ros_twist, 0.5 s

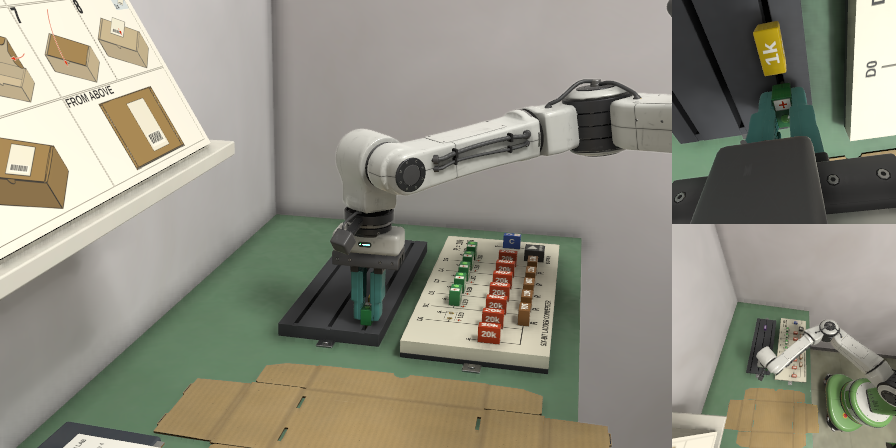R 885 -108 14, 0 0 -100, -100 0 0, 15. Base. Camera 615 1076 530, 25 -92 -30, -97 -26 0

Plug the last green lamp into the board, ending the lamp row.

twist: {linear: {x: -0.009, y: -0.004, z: 0.091}, angular: {x: 0.00, y: 0.00, z: 0.25}}
gripper: {position: 0.000}
cmd_vel: {linear: {x: 0.000, y: 0.000}, angular: {z: 0.000}}
